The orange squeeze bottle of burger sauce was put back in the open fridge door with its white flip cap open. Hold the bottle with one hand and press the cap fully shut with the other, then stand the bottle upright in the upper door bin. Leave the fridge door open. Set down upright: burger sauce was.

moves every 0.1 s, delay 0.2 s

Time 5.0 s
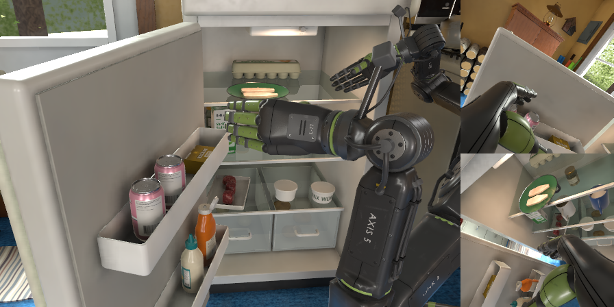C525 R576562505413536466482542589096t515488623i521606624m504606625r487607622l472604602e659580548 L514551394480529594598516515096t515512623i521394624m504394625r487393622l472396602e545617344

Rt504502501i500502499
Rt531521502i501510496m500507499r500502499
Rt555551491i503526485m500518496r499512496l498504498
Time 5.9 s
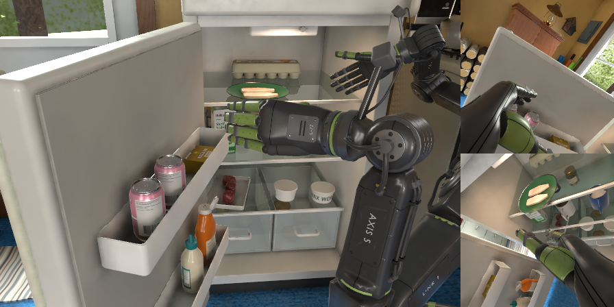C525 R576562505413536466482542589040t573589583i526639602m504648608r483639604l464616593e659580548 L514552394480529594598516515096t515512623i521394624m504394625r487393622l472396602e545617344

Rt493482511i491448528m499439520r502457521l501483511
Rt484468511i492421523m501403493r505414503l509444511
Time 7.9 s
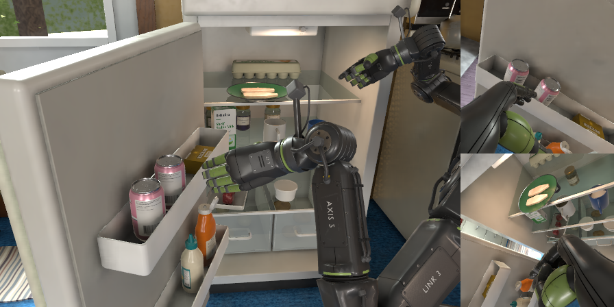C525 R576562506413536466482542589000t521544580i517548625m506543574r490541566l477539560e659580548 L501587419477551583593487534096t515512623i521394624m504394625r487393622l472396602e547619342

L500544528496490495500
L501545527497489497500
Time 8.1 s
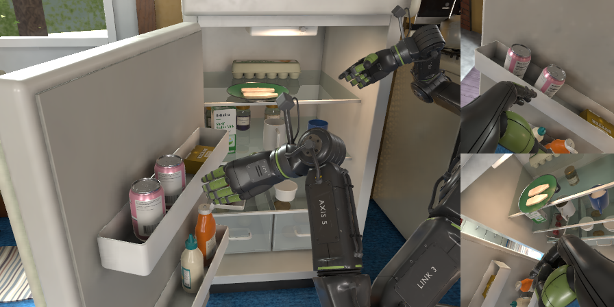C525 R576562506413536466482542589000t521544580i517548625m506543574r490541566l477539560e659580548 L500599427474556579589482542096t515512623i521394624m504394625r487393622l472396602e545620346

L503545527497489498500
L503545528497489499500
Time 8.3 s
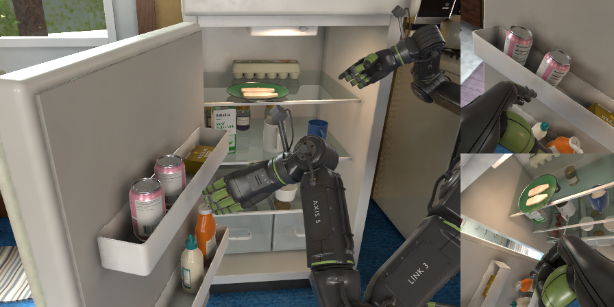C525 R576562506413536466482542589000t521544580i517548625m506543574r490541566l477539560e659580548 L500609433470559575584480550096t515512623i521394624m504394625r487393622l472396602e544624351

L503545528498488501500
L503545528498487502500e508525534
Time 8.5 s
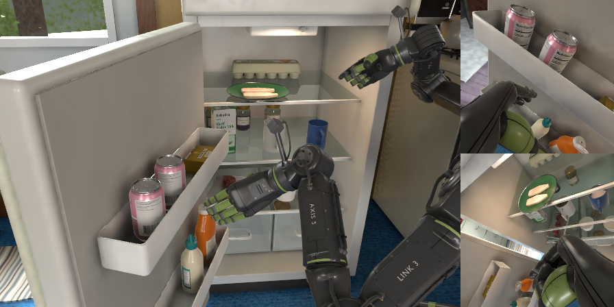C525 R576562506413536466482542589000t521544580i517548625m506543574r490541566l477539560e659580548 L500619438464561571580480557096t515512623i521394624m504394625r487393622l472396602e545629359

L503544529498487503500e510522535
L502543530497487505500e512521538
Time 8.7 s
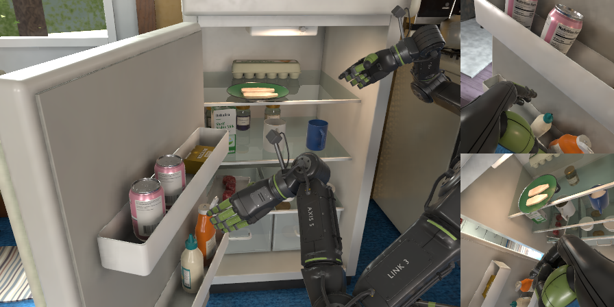C525 R576562506413536466482542589000t521544580i517548625m506543574r490541566l477539560e659580548 L500629444457562566574482565096t515512623i521394624m504394625r487393622l472396602e546635366

L501543530497486505500e513520541
L500542531497486506500e518521546
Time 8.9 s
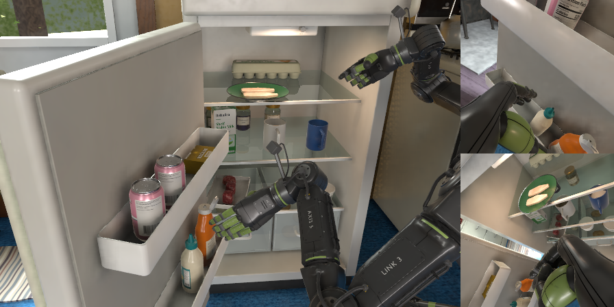C525 R576562506413536466482542589000t521544580i517548625m506543574r490541566l477539560e659579548 L500638451450562561568485572096t515512623i521394624m504394625r487393622l472396602e549639374

L499541533496486506500e529523552
L498539532496486506500e535521555
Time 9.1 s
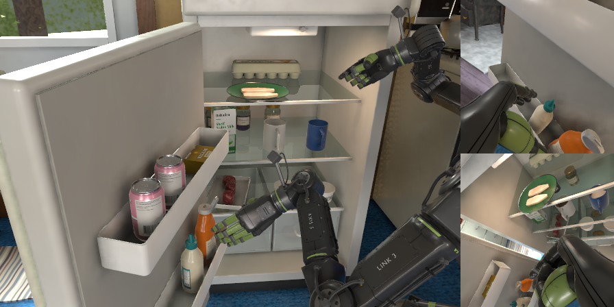C525 R576562506413536466482542589000t521544580i517548625m506543574r490541566l477539560e659580548 L500648457441561553560489579096t515512623i521394624m504394625r487393622l472396602e552644384

L498536529497487505500e533513552
L498531524497490503500
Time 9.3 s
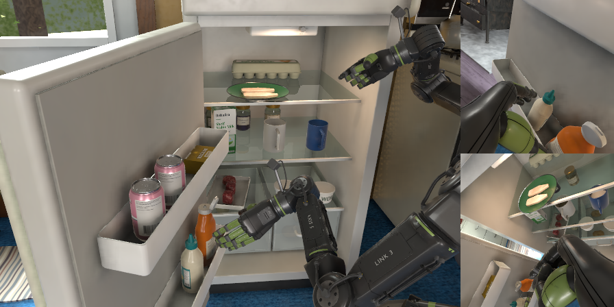C525 R576562506413536466482542589000t521544580i517548625m506543574r490541566l477539560e659580548 L499657465433560544552494585096t515512623i521394624m504394625r487393622l472396602e560649396

L498521517498493502500
L498512509499495502500
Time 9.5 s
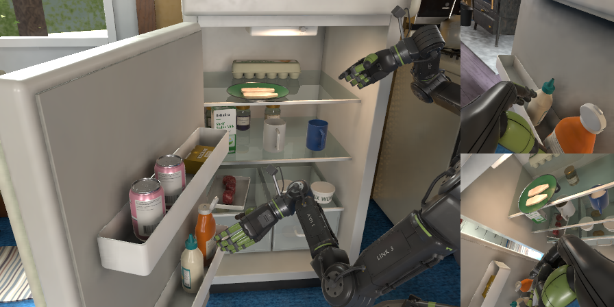C525 R576562506413536466482542589000t521544580i517548625m506543574r490541566l477539560e659580548 L499665471428559536544498590096t515512623i521394624m504394625r487393622l472396602e565649406

L500505503
hold
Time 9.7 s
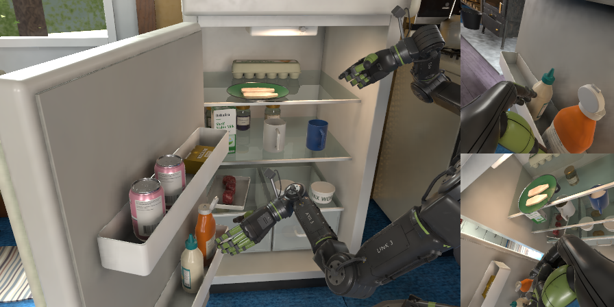C525 R576562506413536466482542589000t521544580i517548625m506543574r490541566l477539560e659580548 L498668474425558532539500592096t515512623i521394624m504394625r487393622l472396602e566648411

hold
hold
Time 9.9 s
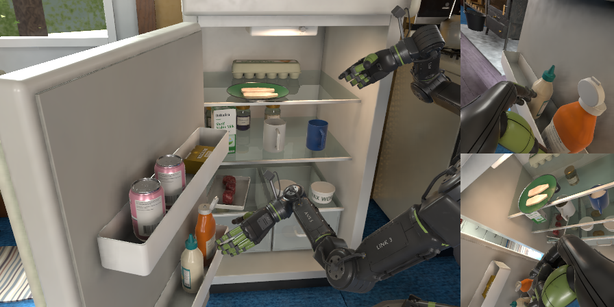C525 R576562506413535466482542589000t521544580i517548625m506543574r490541566l477539560e659580548 L498669474424557531538501592096t515512623i521394624m504394625r487393622l472396602e566648411

hold
L499499498
hold
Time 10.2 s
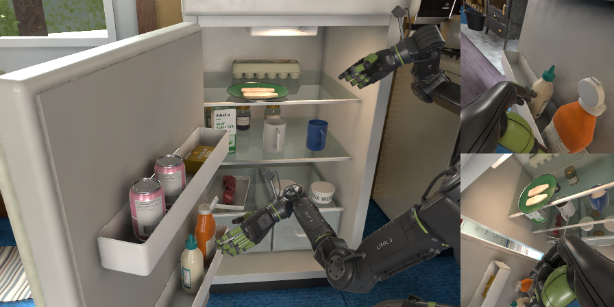C525 R576562506413535466482542589000t521544580i517548625m506543574r490541566l477539560e659580548 L498669474424558531538501592096t515512623i521394624m504394625r487393622l472396602e566648411

hold
hold
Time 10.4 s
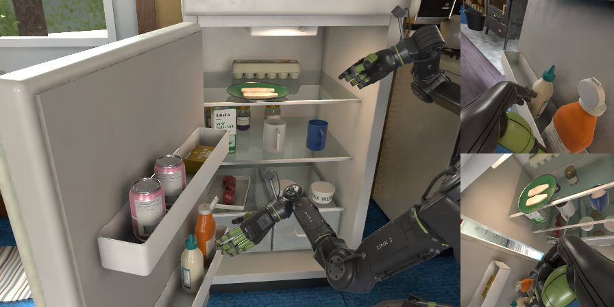C525 R576562506413535466482542589000t521544580i517548625m506543574r490541566l477539560e659580548 L498669474424558531538501592096t515512623i521394624m504394625r487393622l472396602e566648411

L492502503500501500500
L482506508500503500500
L475509511501503500500
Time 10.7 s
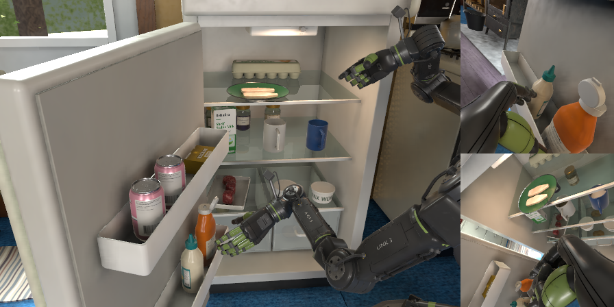C525 R576562506413535466482542589000t521544580i517548625m506543574r490541566l477539560e659580548 L497669474424558531538501592096t515512623i521394624m504394625r487393622l472396602e565648411

L473510512501503499500
L474510512
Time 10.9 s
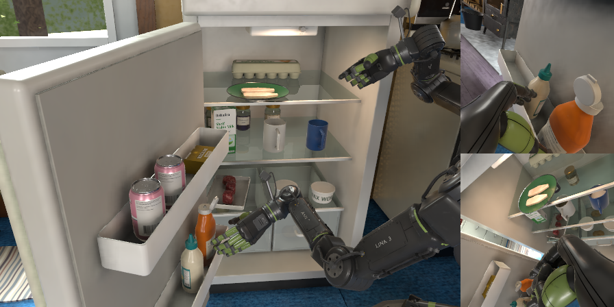C525 R576562506413535466482542589000t521544580i517548625m506543574r490541566l477539560e659580548 L493671477425558533541501591096t515512623i521394624m504394625r487393622l472396602e564646414

L476509510500501500500
L481507508
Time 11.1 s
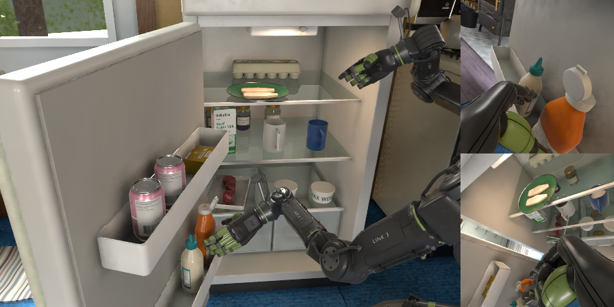C525 R576562506413536466482542589000t521544580i517548625m506543574r490541566l477539560e659580548 L487674480426558535542500591096t515512623i521394624m504394625r487393622l472396602e562643418

L485505505
L492502503
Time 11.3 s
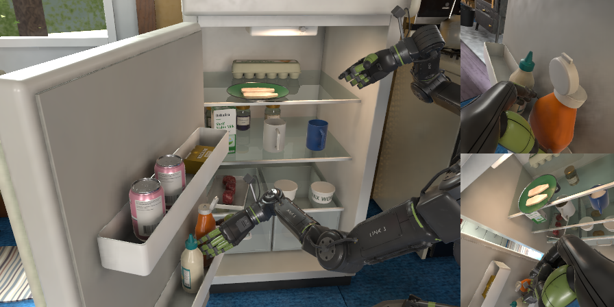C525 R576562506413536466482542589000t521544580i517548625m506543574r490541566l477539560e659580548 L483676482426558535543500590096t515512623i521394624m504394625r487393622l472396602e561641420

hold
hold
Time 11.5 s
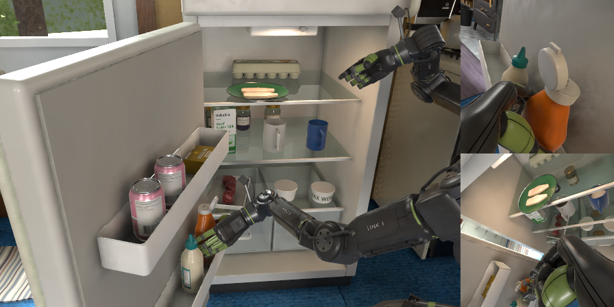C525 R576562506413535466482542589000t521544580i517548625m506543574r490541566l477539560e659580548 L479677483426557535543500590096t515513623i521394624m504394625r487393622l472396602e560637424

hold
R499500498500499500500 L500499499i500505501m500505500r500505500l500503502
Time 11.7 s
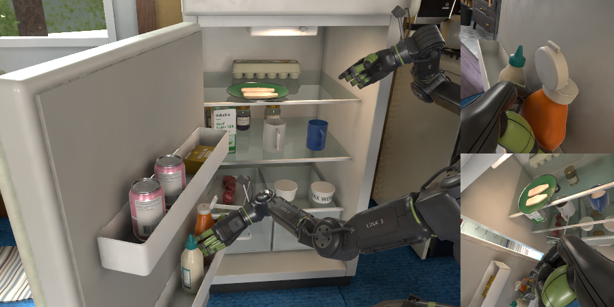C525 R576562506413535466482542589000t521544580i517548625m506543574r490541566l477539560e659580548 L479677484426558535543500590096t515513623i521394624m504394625r487393622l472396602e560637424

R499501497501498500500 L501498500
R499501497501497501500 Li500507501m500505500r500505500l500503502
R499501498501497501500 L502497500i500506500m500505500r500505500l500504502
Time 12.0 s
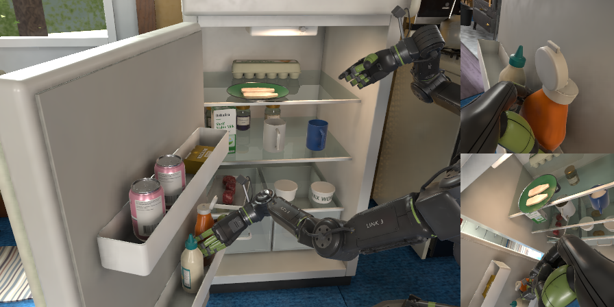C525 R576563506413536465482542589000t521544580i517548625m506543574r490541566l477539560e659580548 L479677483426558535543500590096t515513623i521398625m504396625r488396622l472397603e560637424

R499501498501498500500 L502498500i500505500m500505500r500505500
R499501497501498500500 Li500504500m500505500r500505500l500503501
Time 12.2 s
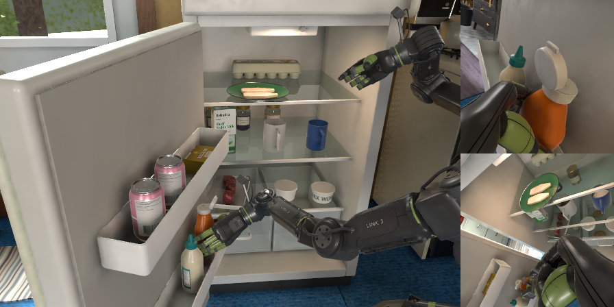C525 R576563505414535463479541589000t521544580i517548625m506543574r490541566l477539560e660581548 L479677484426558535543500590096t515513623i521402626m504399625r488399622l472399604e560637424

R499502497501497500500 Li500505500m500505500r500505500
R499502498501497500500 Lm500505500r500505500
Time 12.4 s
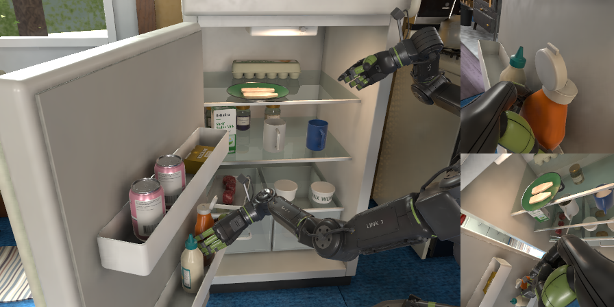C525 R575564505414535462478541589000t521544580i517548625m506543574r490541566l477539560e660581548 L479677484426558535543500590093t515512623i521405625m504403625r488402622l472402605e560637424

R499501498501497501500 Li500504500m500505500r500505500l501509504
R499501497502497501500 Li500505500m500505500r500505500l501515504
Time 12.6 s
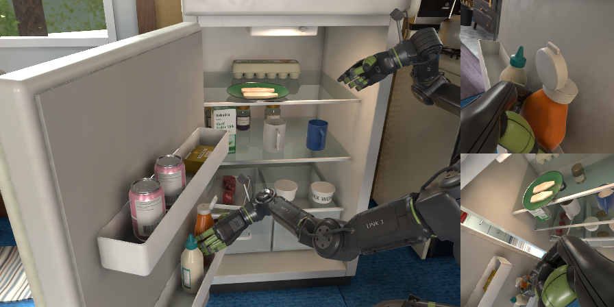C525 R575564504415536461476540588000t521544580i517548625m506543574r490541566l477539560e660582548 L479677484426558535543500590090t515512623i521408626m504406625r488406622l472403606e560637424

R499501497 Lm500505500r500505500l501513503
R499501497501498500500 Li500504500m500505500r500505500l500505500
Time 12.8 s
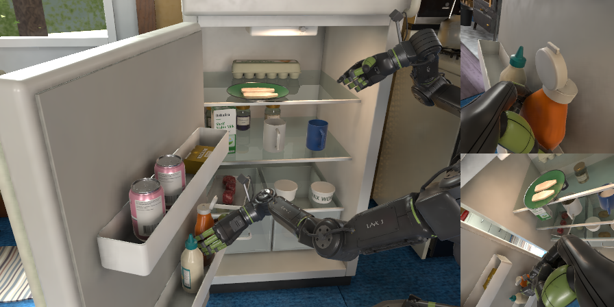C525 R575565504416535459473539588000t521544580i517548625m506543574r490541566l477539560e661583548 L479677484426558535543500590087t515512623i521410625m504409625r488409622l472407608e560637424

R499501497501497500500 Li500505500m500505500r500505500l500503499
R499501498501497500500 Lm500501500r500505500l500504500
